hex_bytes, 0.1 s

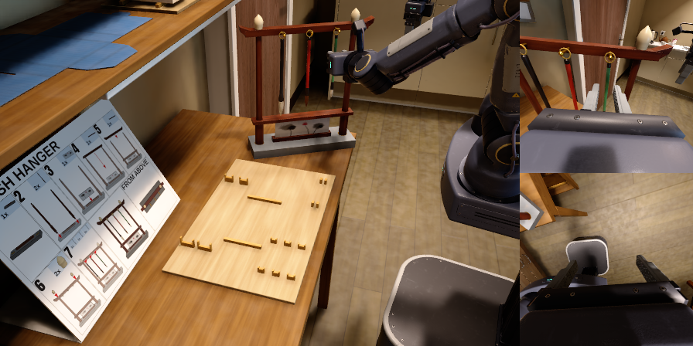R 456 459 1379, 0 100 0, 46 0 89, 110. L 195 412 1123, -20 18 96, 98 0 20, 26. Base. Camera 1498, 0 57 82, 100 1 0

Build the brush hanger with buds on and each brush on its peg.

7FC7FE7FE8008008000007FB7FE6F1800800800C2D800800800
